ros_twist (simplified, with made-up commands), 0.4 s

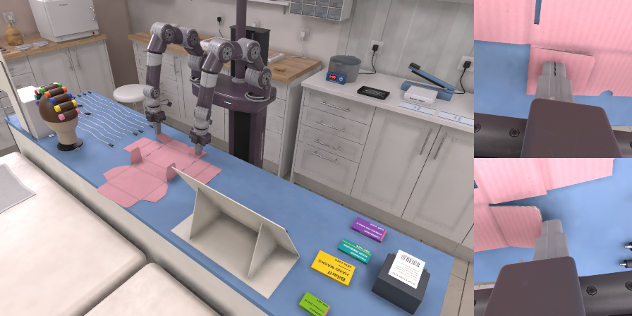R 406 -199 40, -1 1 -100, 3 -100 -1, 0. L 405 76 18, 1 -17 -99, 1 -99 17, 0. Base. Camera 1353 941 860, -68 -46 -57, -57 82 2

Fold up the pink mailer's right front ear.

right_twist: {linear: {x: -0.003, y: 0.069, z: 0.070}, angular: {x: 0.00, y: 0.00, z: 0.00}}
right_gripper: {position: 0.000}
left_twist: {linear: {x: 0.000, y: 0.000, z: 0.000}, angular: {x: 0.00, y: 0.00, z: 0.00}}
left_gripper: {position: 0.005}
cmd_vel: {linear: {x: 0.000, y: 0.000}, angular: {z: 0.000}}
